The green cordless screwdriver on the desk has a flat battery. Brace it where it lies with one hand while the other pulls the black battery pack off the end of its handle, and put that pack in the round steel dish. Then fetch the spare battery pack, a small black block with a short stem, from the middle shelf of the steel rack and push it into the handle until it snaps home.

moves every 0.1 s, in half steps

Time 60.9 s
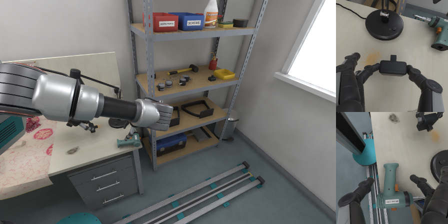C537 R439673427442581487471494595083t500449645i523602629m500549647r477602629e493589363 L372680450554577535559496419055t500540645i523422645m500467646r477423645e267600412

R509478504506498506500 L433498573499474503500
R511480503507498505500 L431496574501474502500
R509480504508498507500 L434492575503474501500
R509482504508496507500 L434488575503474501500e481486503
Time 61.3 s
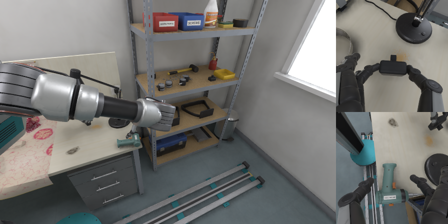C537 R441668429439579491470487594083t500449645i523602629m500549647r477602629e496587361 L357679467545577545574497433055t500540645i523422645m500467646r477423645e261598412

R510488501507496505500 L436484574503474501500e484484504
R508492502507498505500 L437480576504472500500e488488502
R507496501507498505500 L439478577507472501500
R506502499506498503500 L442476577507472501500
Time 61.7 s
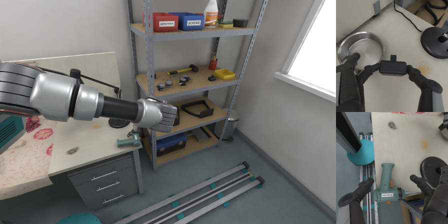C537 R443666429436577494468481593083t500449645i523602629m500549647r477602629e497587359 L343675484534576556586498449055t500540645i523422645m500467646r477423645e258595413

R506506499506498503500 L444474576509472500500
R506508499505498502500 L448472576511474499500
R505510497505500502500 L454474571510476497500
R504512498 L465478553508482498500
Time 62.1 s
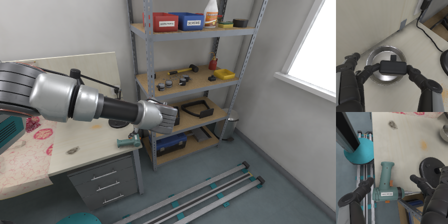C537 R444668429435576496467476591083t500449645i523602629m500549647r477602629e497588357 L331670501523571566594500467055t500540645i523422645m500467646r477423645e259593414

R502508499503500501500 L478482535506488499500
R500504500 L490490519
hold
hold
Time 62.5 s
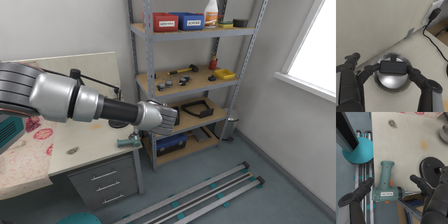C537 R444669429435576497467475591083t500449645i523602629m500549647r477602629e497588357 L328667506520570569596500472055t500540645i523422645m500467646r477423645e260593414

hold
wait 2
R501500497 L501498497
hold
hold
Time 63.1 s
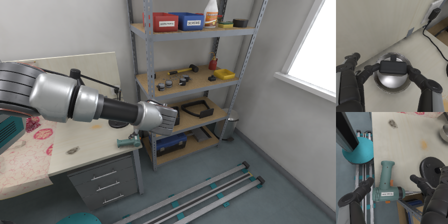C537 R444669428435576497467475591083t500449645i523602629m500549647r477602629e497588357 L328667506520570569596500472055t500540645i523422645m500467646r477423645e260593414

hold
L500524500
L498548501
L498560501
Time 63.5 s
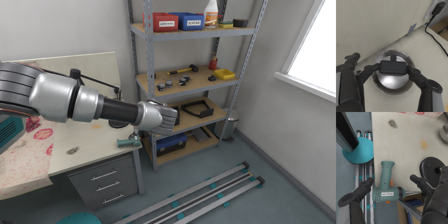C537 R444669428435576497467475591083t500449645i523602629m500549647r477602629e497588357 L328674506520570569596500472055t500540645i523422645m500467646r477423645e262595414

L500560500
L499554498
L499544498
L499532498
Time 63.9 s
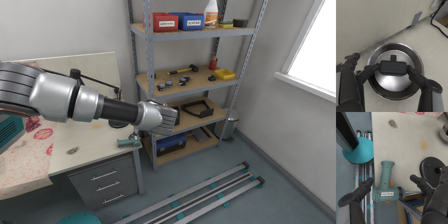C537 R444669428435576497467475591083t500449645i523602629m500549647r477602629e497588357 L328686506520570569596500472055t500540645i523422645m500467646r477423645e269599413

L500520500
L500510500
hold
hold
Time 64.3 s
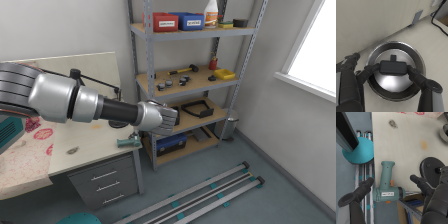C537 R444669428435576497467475591083t500449645i523602629m500549647r477602629e497588357 L328686506520569569596500472055t500540645i523422645m500467646r477423645e271600413

L498510501t500476495m500536488
Lt500492499m500513498
Lt500501500m500500501
Lt500501500m500499500
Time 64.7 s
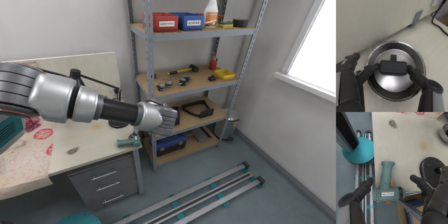C537 R444669428435576497467475591083t500449645i523602629m500549647r477602629e497588357 L328687506520569569596500472058t500542645i523422645m500466647r477423645e271600413

Lt500501500m500498500
Lt500502500m500498500
R500498500 Lt500505500i500494497m500493500r500494497
Lt500512500i500485492m500487500r500487493
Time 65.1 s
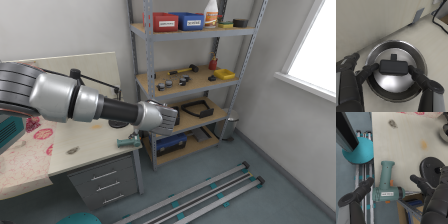C537 R444669428435576497467475591083t500449645i523602629m500549647r477602629e497588357 L327687506520569569596500472066t500545645i523420643m500461647r477420644e271600413

Li500485492m500489500r500486492
Lt500505500i500483489r500487492
Lt500499500i500488491r500489493
Lr500491494
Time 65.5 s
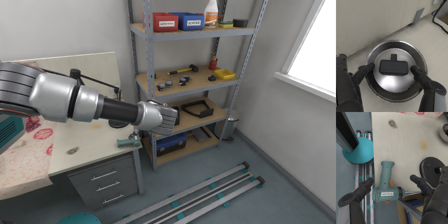C537 R444669428435576497467475591083t500449645i523602629m500549647r477602629e497588357 L327687506520570569596500472082t500552645i523401632m500452647r477403634e271600413

Li500495496r500493494
Lr500496496
hold
Lr500498498
L500498500r500498498
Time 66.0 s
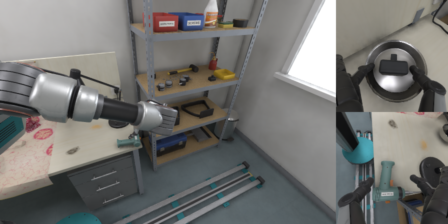C537 R444669428435576497467475591083t500449645i523602629m500549647r477602629e497588357 L327687506520569569596500472080t500550645i523397629m500452647r477402633e271600413

hold
R502498499500498500500 L500498500r500495496
R514492501506496499500 L502490499
R527488503512494498500 L500478500
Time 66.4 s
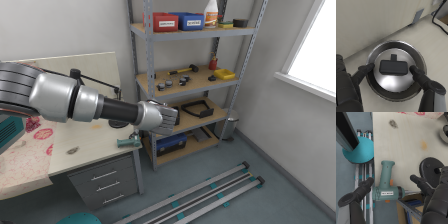C537 R446668429435576498466473590083t500449645i523602629m500549647r477602629e497587356 L328686506520569569596500472080t500550645i523397629m500452647r477401632e270600413

R533484502516490496500 L500472500
R537480500518488495500 L502470499
R540478503518488495500 L500470500
R541480505517488493500 L500468500
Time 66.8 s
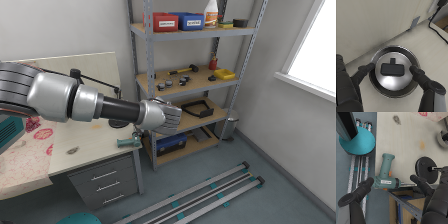C537 R454664429438578503457464583083t500449645i523602629m500549647r477602629e500583353 L328680506520569569596500472080t500550645i523397629m500452647r477398630e266598413

R548478504520488491500 L500466500
R555474504525484491500 L500462500
R558472502526482490500 L501452497497500499500
R561472503527482487500 L501442493496498500500
